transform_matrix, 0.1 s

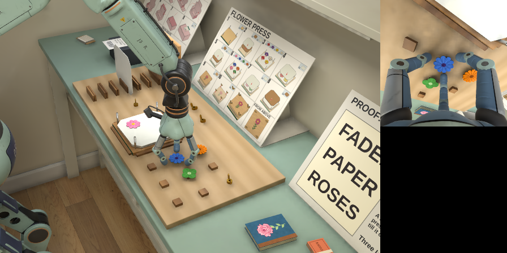R 490 -203 835, 0 1 -100, 99 15 0, 55, tips 0 -36 147, 31 18 147, -31 18 147. Base. Camera 161 -1090 1632, 31 75 -59, 93 -36 3
matrix: -0.149 0.989 0.004 0.490 0.989 0.149 0.006 -0.203 0.005 0.005 -1.000 0.835; gripper: 0.055; thumb: 0.000 -0.036 0.147; index: 0.031 0.018 0.147; middle: -0.031 0.018 0.147
base: 0.000 0.000 0.000

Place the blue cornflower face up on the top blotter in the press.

matrix: -0.149 0.989 0.005 0.490 0.989 0.149 0.006 -0.203 0.005 0.006 -1.000 0.836; gripper: 0.049; thumb: 0.000 -0.031 0.147; index: 0.027 0.016 0.147; middle: -0.026 0.015 0.147
